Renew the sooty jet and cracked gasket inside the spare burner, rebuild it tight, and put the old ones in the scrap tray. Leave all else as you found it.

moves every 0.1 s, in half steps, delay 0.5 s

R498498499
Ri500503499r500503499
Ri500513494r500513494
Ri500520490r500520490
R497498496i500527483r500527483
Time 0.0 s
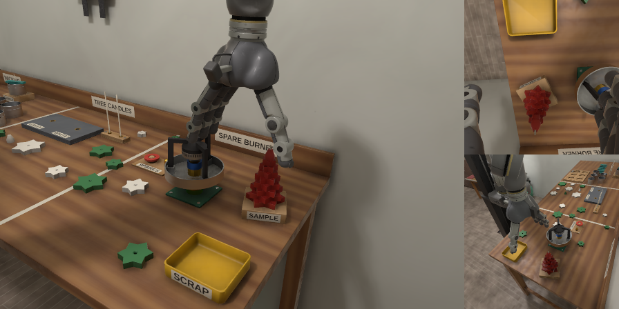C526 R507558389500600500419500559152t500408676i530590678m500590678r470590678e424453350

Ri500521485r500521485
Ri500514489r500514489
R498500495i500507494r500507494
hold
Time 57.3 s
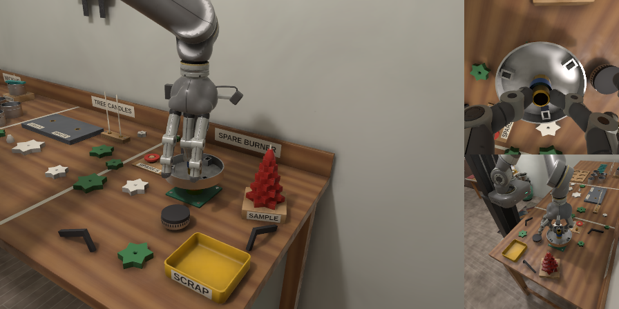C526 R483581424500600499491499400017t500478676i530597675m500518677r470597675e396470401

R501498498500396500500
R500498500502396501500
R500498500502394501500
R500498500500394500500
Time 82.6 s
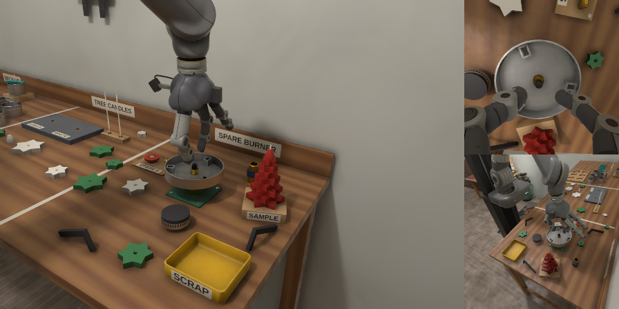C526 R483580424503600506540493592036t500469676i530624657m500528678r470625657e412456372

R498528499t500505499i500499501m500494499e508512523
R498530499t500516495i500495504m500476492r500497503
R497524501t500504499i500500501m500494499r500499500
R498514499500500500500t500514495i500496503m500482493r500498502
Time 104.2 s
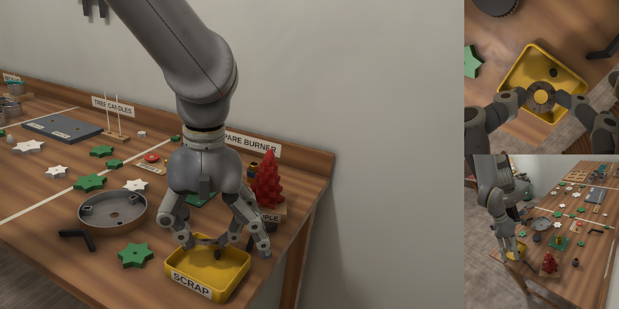C526 R494592360503600502600497507034t500469676i530594677m500527678r470595676e421453352

R497524498
R497532498
R496534500
R498528499
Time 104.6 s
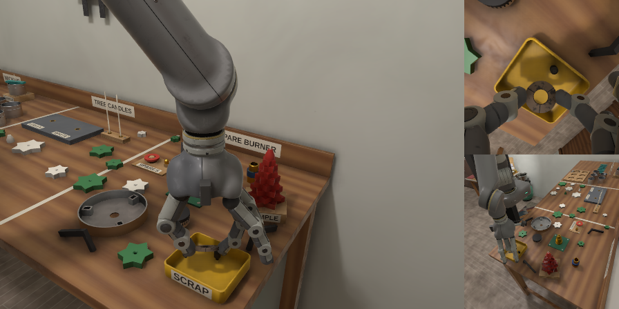C526 R494593359504600500600496509034t500469676i530594677m500527678r470595676e422453353

R498520499
R498510499
R498502499
hold
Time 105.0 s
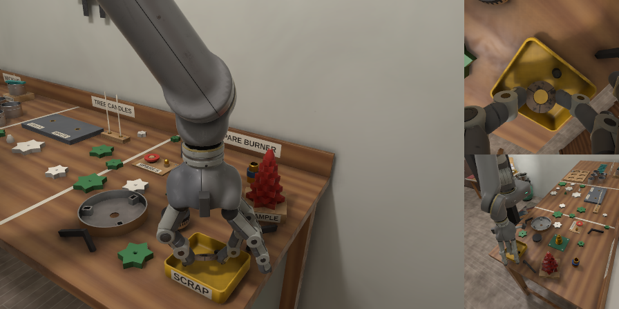C526 R494598359504600500600496508034t500469676i530594677m500527678r470595676e425455354

hold
R498504499t500511497m500483494
Rt500501500m500499500
Rt500498500m500501500
R498502499t500497500m500502500
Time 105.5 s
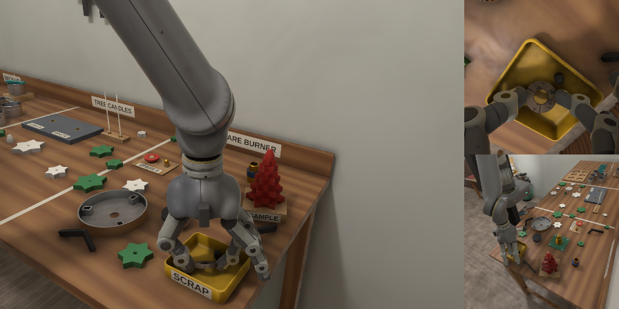C526 R494602359503600500600497509034t500469675i530594677m500527678r470595676e428456355

R498500499t500495500m500502499
R498498499t500494500i500509496m500504499r500509496
R497490498t500494501i500517491m500504500r500517491
R498480499t500498500i500523486r500517490
R498468499i500519487m500501500r500516489
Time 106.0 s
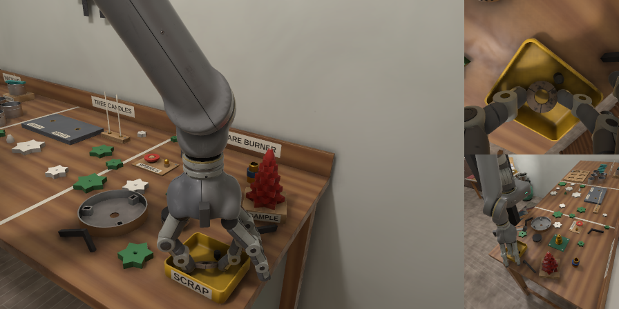C526 R494602359503600500600497509038t500469675i530594677m500530679r470595676e428457355

R498460499t500501500i500512491r500514490
R498466499i500507494r500511492
R498476499i500504496r500506495
hold
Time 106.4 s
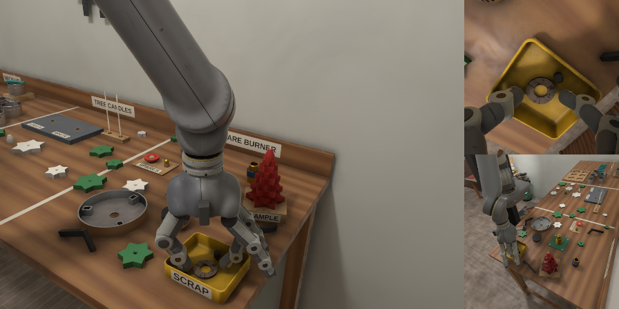C526 R494600359504600500600496509047t500463676i530606671m500534678r470607670e427456355

R498498499i500504496
R498500499i500503497r500501499
hold
Ri500505496
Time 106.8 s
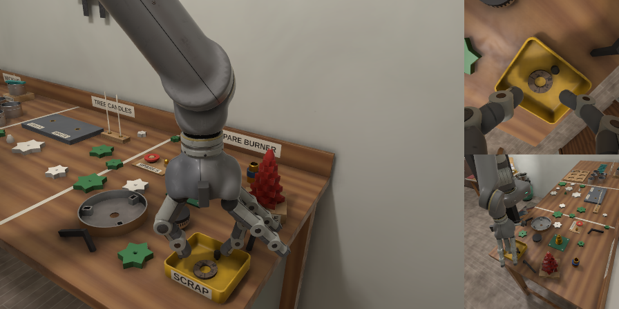C526 R494593359504600500600496508047t500464676i530622659m500534678r470623659e422453353

Rt500492503i500505496m500508502
Rt500473506m500526505
Rt500456503i500503497m500544502
Rt500454498m500545498
Rt500467495m500531495
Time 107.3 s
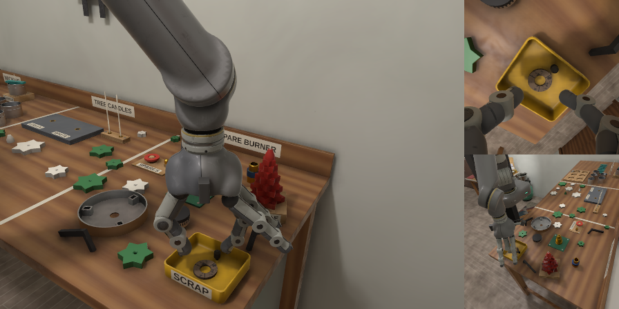C526 R494592359504600500600496509047t500464676i530620661m500534678r470625657e421453352

Rt500482495m500515496
Rt500492497
Rt500496498
R497498501t500502499m500496500
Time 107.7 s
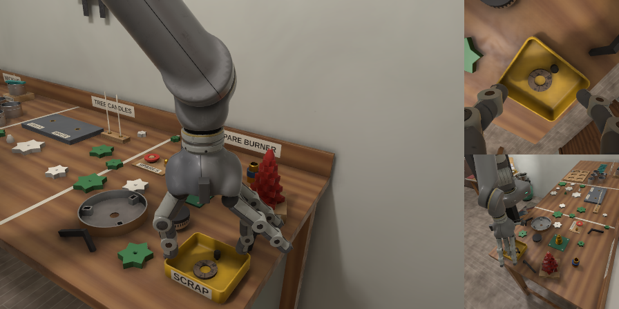C526 R494592359504600500600496509111t500433682i530624657m500568683r470625657e421453352

R493486512500504500500t500510499m500488500
R486476529500510500500t500511500m500488500
R474480554500518500500t500510499m500489499
R463490580500526500500t500508500m500489500
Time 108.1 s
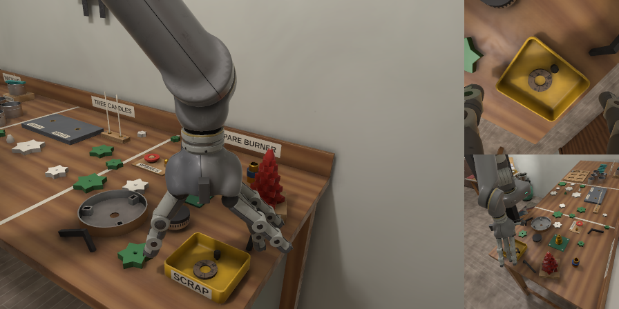C526 R494592359504600500600496509152t500409677i530625657m500590678r470625657e421453352

R453498605500536500500t500507500m500488500
R446500619500540500500t500506500m500488500
R443500624502542501500t500507500m500488500
R444500626502544501500t500507499m500488500
